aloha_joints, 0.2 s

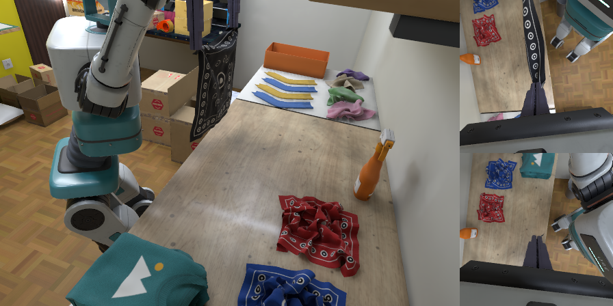R joints 159 27 -108 96 -35 115 13, 285 -171 1242, -1 -24 -97, -78 61 -15, 2. L joints 126 15 -84 57 123 -110 -75, 470 61 1242, 0 -24 -97, -78 61 -15, 1. Torso joints 326. Base. Camera 96 -926 1466, 31 75 -58, 94 -32 9
[2.204, 0.269, -1.466, 0.988, 2.154, -1.922, -1.313, 0.01, 2.774, 0.477, -1.885, 1.675, -0.608, 2.009, 0.220, 0.01, 0.326, 0.000, 0.000, 0.000]

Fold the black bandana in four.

[2.210, 0.276, -1.455, 1.036, 2.171, -1.905, -1.267, 0.01, 2.818, 0.501, -1.909, 1.711, -0.586, 2.010, 0.221, 0.00, 0.326, 0.000, 0.000, 0.000]
